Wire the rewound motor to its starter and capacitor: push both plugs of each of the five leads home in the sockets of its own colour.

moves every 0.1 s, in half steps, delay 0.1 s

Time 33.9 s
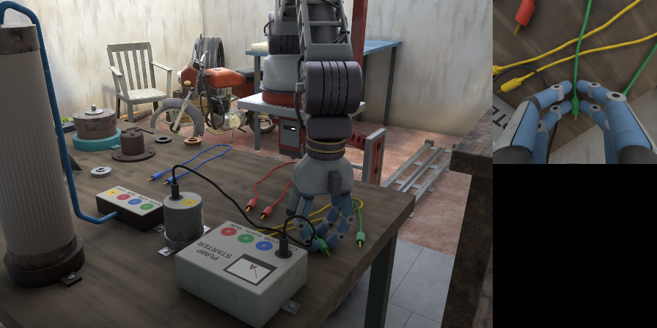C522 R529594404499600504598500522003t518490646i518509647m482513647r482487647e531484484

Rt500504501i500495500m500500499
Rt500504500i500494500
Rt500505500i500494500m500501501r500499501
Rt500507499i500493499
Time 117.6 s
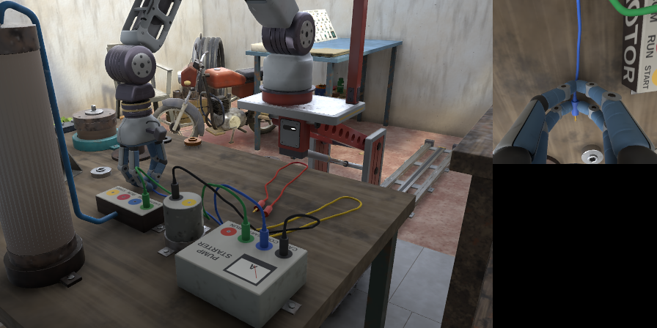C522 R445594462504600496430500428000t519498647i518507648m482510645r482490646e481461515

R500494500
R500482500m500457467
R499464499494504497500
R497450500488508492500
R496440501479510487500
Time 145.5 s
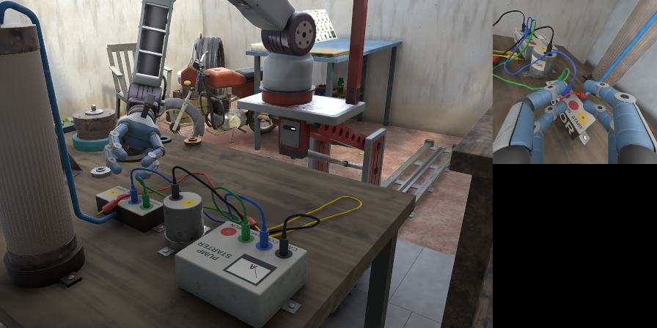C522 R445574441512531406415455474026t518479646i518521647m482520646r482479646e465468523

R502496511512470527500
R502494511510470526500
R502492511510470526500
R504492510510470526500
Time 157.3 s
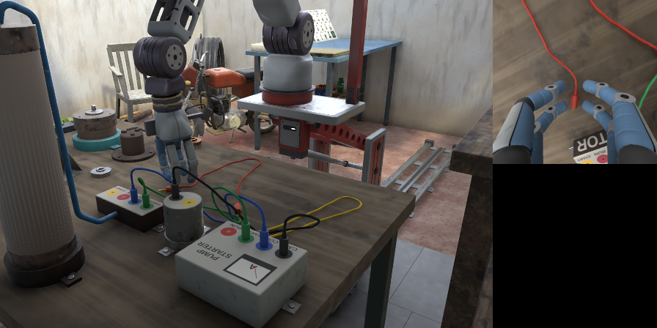C522 R464590458508600503541499409024t518480646i518520646m482520647r482480646e491458511

R501524501
R500522500t500505500i500496500m500495500r500504500
R500510500t500505500i500496500m500494500r500504500
R500508500500500500500t500505500i500496500r500504500
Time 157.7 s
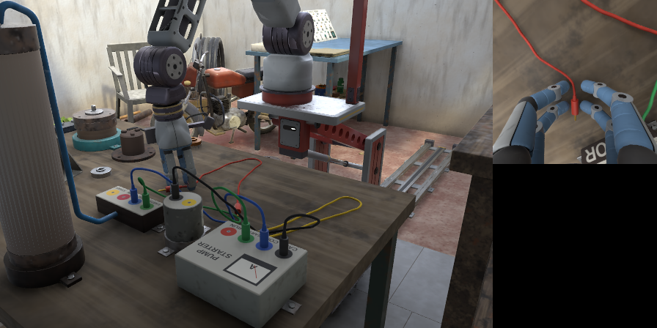C522 R464593458508600503534500406015t518486646i518516646m482515646r482483646e491460510

Rt500505500i500496500m500495500
Rt500505500i500496500m500495500r500504500
Rt500505500i500496500m500495500r500504500
Rt500505500i500496500m500499500r500499500
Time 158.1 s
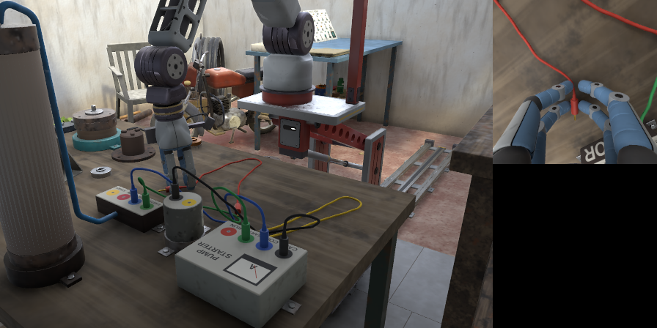C522 R464593458508600502534499406004t518492647i518512646m482512647r482486646e491460510

Ri500496500r500499500
Rt500505500i500496500
Rt500505500i500495500
Ri500495500m500499500
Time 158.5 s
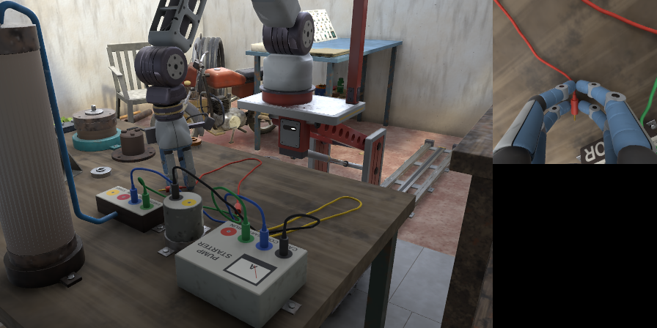C522 R464594458508600502534499406000t518496647i518509647m482513646r482486646e491460510

Ri500493499m500499500
Ri500492499m500499500
Ri500491498m500499500
Rt500508496i500490495m500494498r500506498
Rt500518490i500474485m500478490r500521491
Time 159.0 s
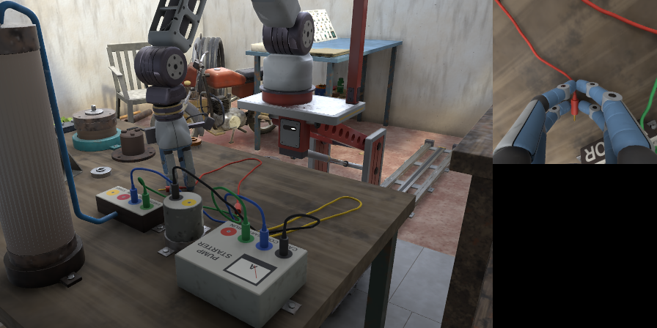C522 R464594458508600502534499406000t518496648i518508649m482513646r482486646e491460510

Rt500529481i500460471m500463477r500536478
Rt500536473i500452459m500456466r500543468
R501504501i500453460m500456467
Rt500534474
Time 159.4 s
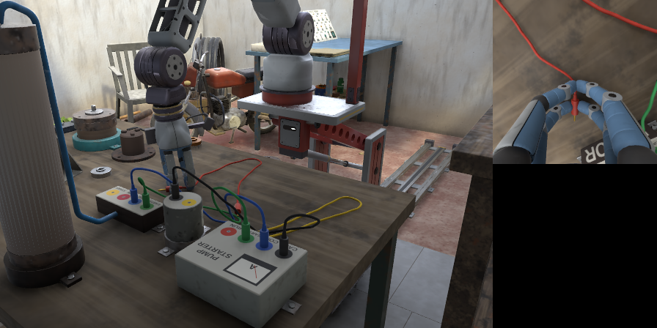C522 R464594458508600502534499406000t518499647i518507648m482510645r482489645e490460510

hold
hold
R500494500
R500484500
R499470499496506496500m500458468r500541470
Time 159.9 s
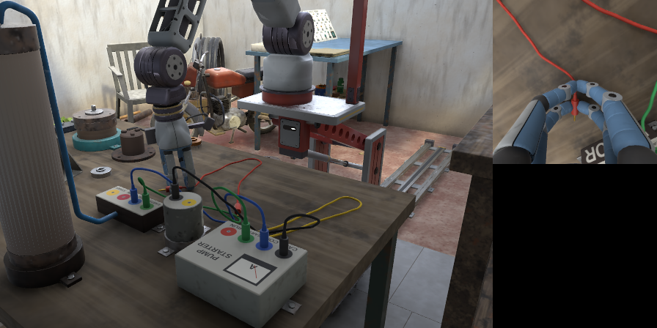C522 R464593458508600503534500406000t518499647i518508648m482510645r482489645e491459511

R499462499492514491500t500530479i500457467m500462474r500537475
R497458500488520484500t500526482i500461472m500467479r500532480
R496458498487526480500t500523486i500466478m500472484r500527485
R494456497484528477500t500519489i500471483m500477488r500522489
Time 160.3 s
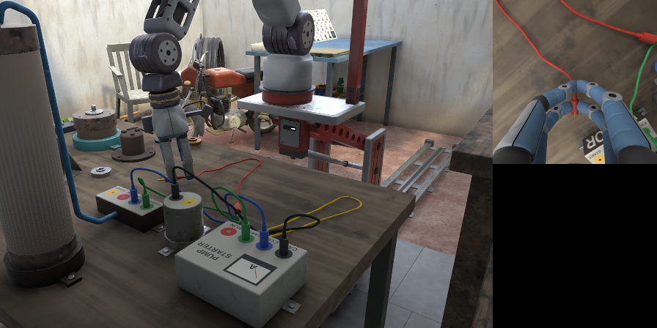C522 R464585458516599495524491403000t518499647i518508648m482510645r482489645e489454516

R494456497483530475500t500515492i500477488m500483492r500516493
R494458497481530477500m500482492
R493460496481528477500t500516492i500475487m500481491r500518492
R492458494481528477500t500517491i500474486m500479490r500520491
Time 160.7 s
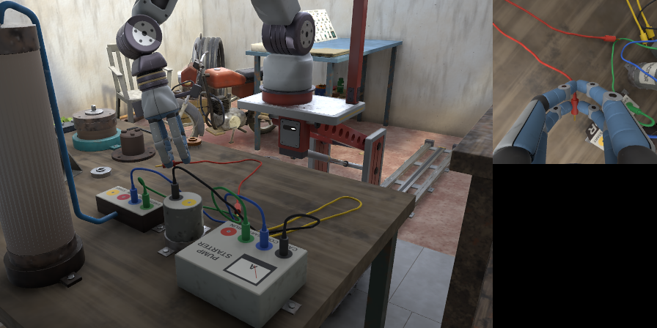C522 R463576457529593478500477403000t518498647i518508648m482511646r482489645e486450524

R490460495481528477500t500518490i500473485m500478489r500521490
R492460494480528478500t500516491i500476487m500481491r500518492
R489460491480528478500t500508495i500487493m500491496r500508497
R488462490480528478500t500504498i500493497m500496499r500502500
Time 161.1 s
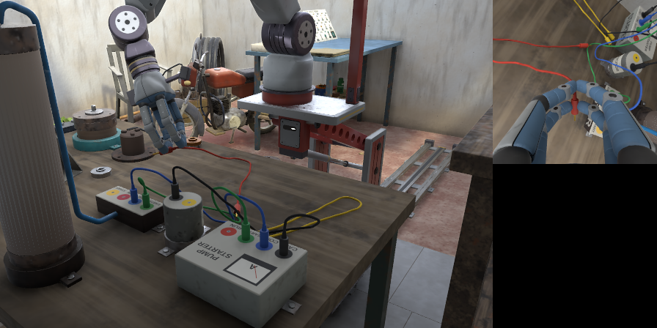C522 R461568455536584459476465409000t518498647i518508648m482511646r482489646e484447530

R486464488478528477500t500503498i500493497r500503499
R485466484477528478500i500493497
R482470481478526479500i500493497
R480474478480526478500t500504497i500494497
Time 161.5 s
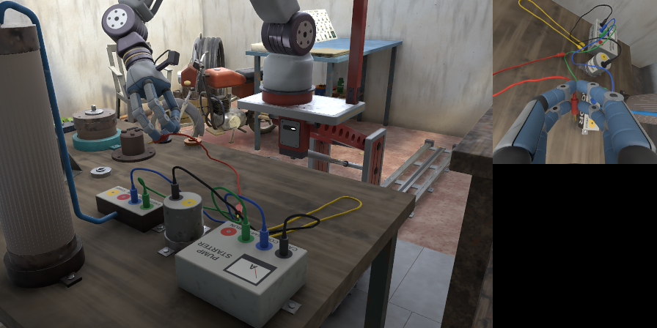C522 R459560451538570439453458422000t518497647i518509648m482512647r482487646e481446533

R478480477478528477500
R477486472478528477500
R476492471480528478500t500503498
R474500469481528477500
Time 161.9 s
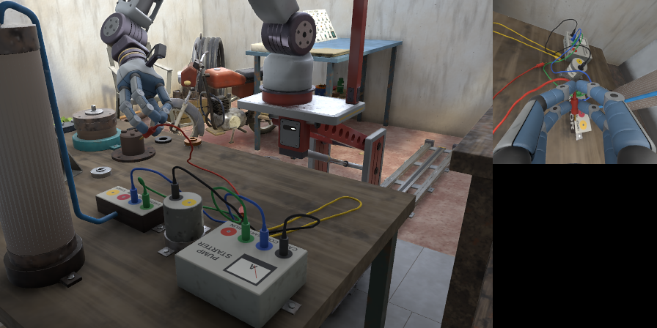C522 R454555445534554423433456440000t518497646i518509647m482511647r482487646e477449533

R476504471480526475500
R476508471480526475500
R474510472480526475500i500495498
R477518475480528475500
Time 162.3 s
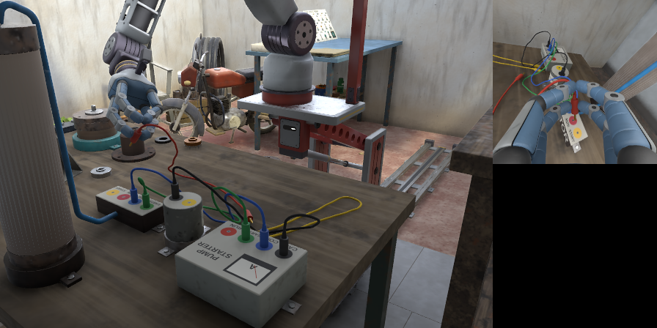C522 R448556439526537411416462460000t518496646i518508647m482512647r482487646e472456529

R478524477481528474500t500503498
R482530481483526475500
R485534484483526475500i500496498
R489538488483528475500
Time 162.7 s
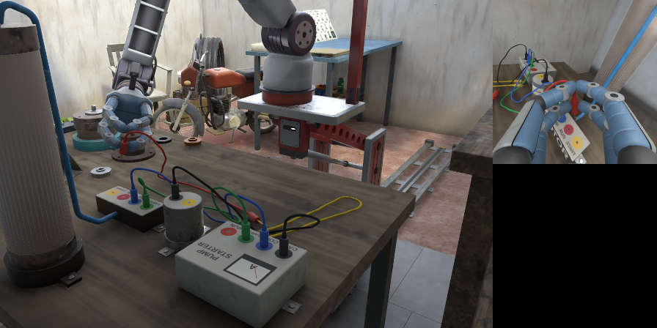C522 R443561434513521403405475482000t518496646i518508647m482512647r482487646e468465523

R492540491484530474500
R493542496483530475500
R497540497482530478500t500503499
R499536501485528481500
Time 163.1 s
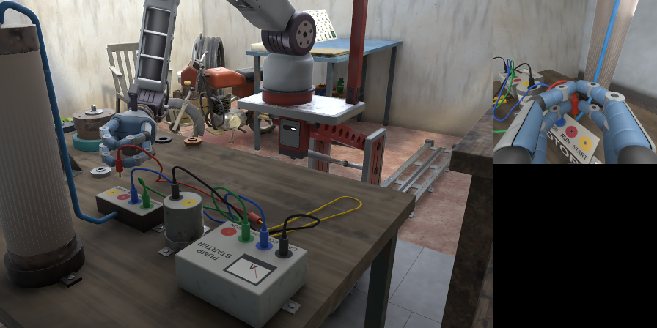C522 R441568433495508400400491504000t518496646i518509647m482512647r482487646e467475515

R503528503488524487500
R501516501492514494500
hold
Rt500502498
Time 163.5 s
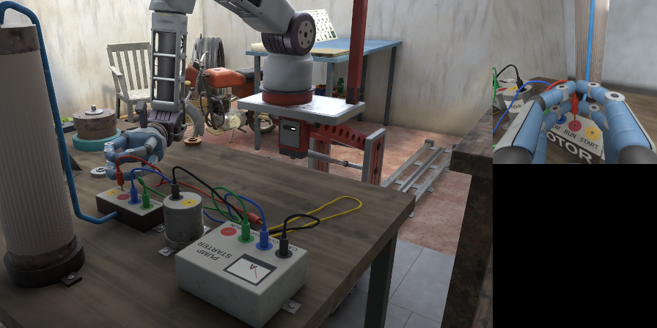C522 R441573433482501402402500518000t518496646i518509647m482512647r482487646e468480511

hold
hold
R500508503501500499500
R500516503
R500520503
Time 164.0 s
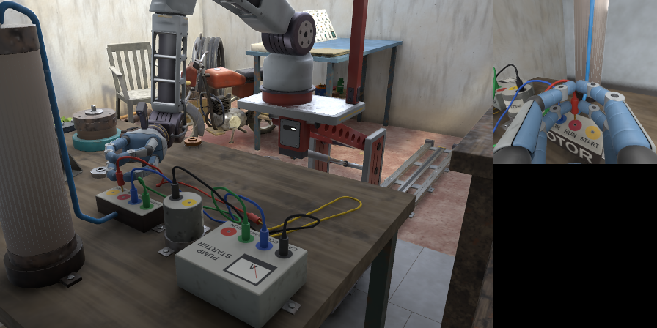C522 R441574433482502402402500518000t518495645i518508646m482512647r482487646e467481511

R500516500
R500512500
R501512501
R501512504
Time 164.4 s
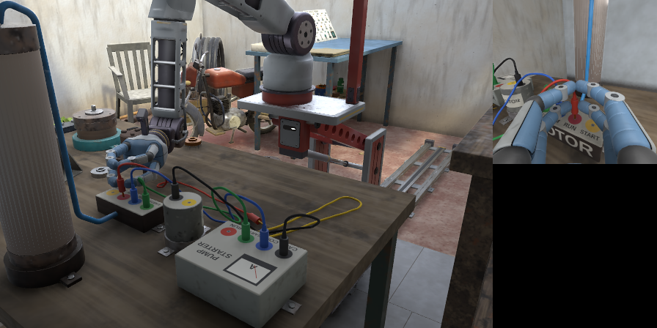C522 R441577434482502402402500518000t518495645i518508646m482512647r482487646e466484510

R501512504
Rt500509496i500488494m500488494r500512495
R500504500t500519490i500474485m500475486r500525487
Rt500515494i500480490m500482491r500518492
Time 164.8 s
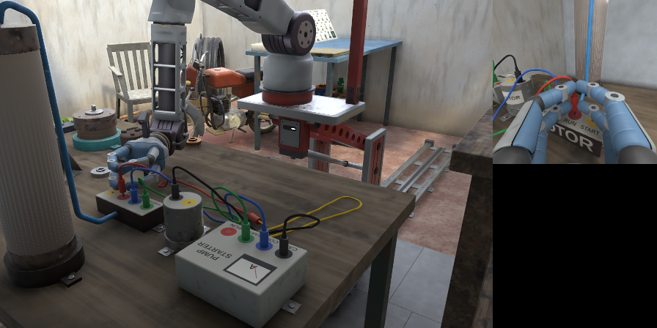C522 R441579434482502402402500518000t518497645i518507646m482510646r482489646e466485509

Rt500510496i500486494m500489495r500510495
R500504500t500507499i500490497m500494498r500505498
R500508500
R500512500i500489496
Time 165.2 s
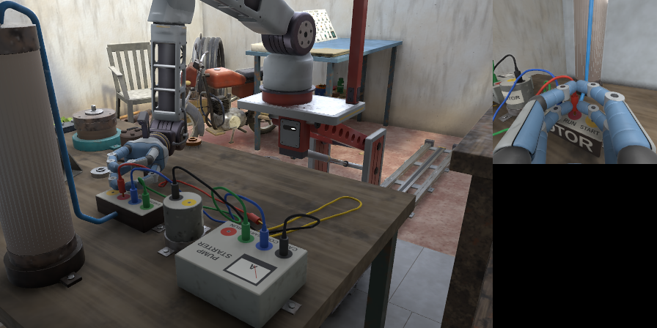C522 R441579434482501402402500518000t518497647i518509647m482510646r482488646e466485509

Rt500508497i500488495
hold
hold
R501512499t500508497i500487495
R501516499
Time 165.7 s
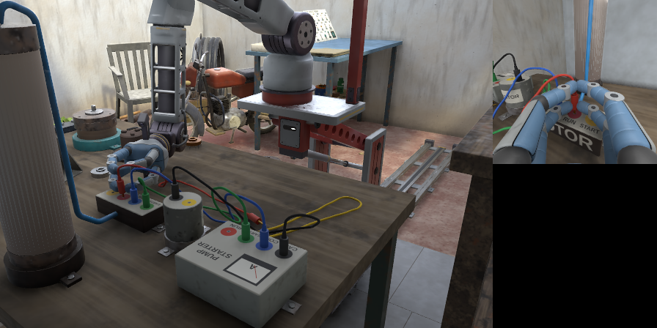C522 R441579434482501402402500518000t518498647i518509647m482510646r482488646e465486509

hold
R500510500
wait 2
R500506500t500506497i500488495m500495498r500505498
R500504500t500497498i500496497m500500499r500501499
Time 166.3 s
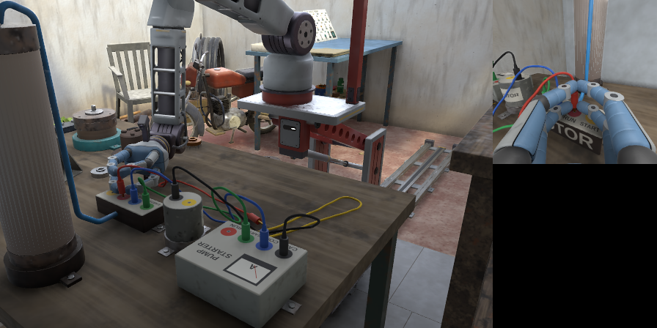C522 R441580434482501402402500518000t518498647i518509648m482510646r482488646e465487509

R500504500500500500500t500488499i500505498m500506500r500496500
R500502500t500485500i500508499m500507501r500495501
R500498500t500488500m500508501r500494501
R500494500m500504501r500497501
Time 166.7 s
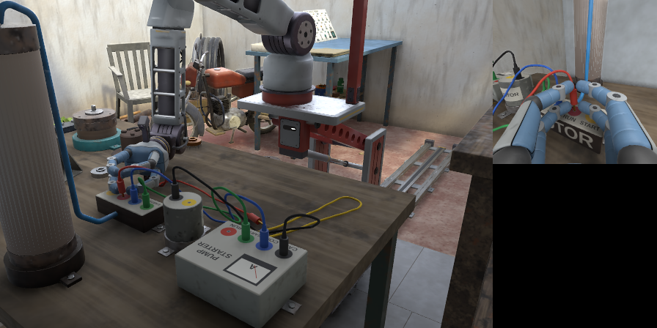C522 R441581434482501402402500518012t518486647i518513646m482515646r482485646e465487509

hold
R500498500i500501500
hold
hold
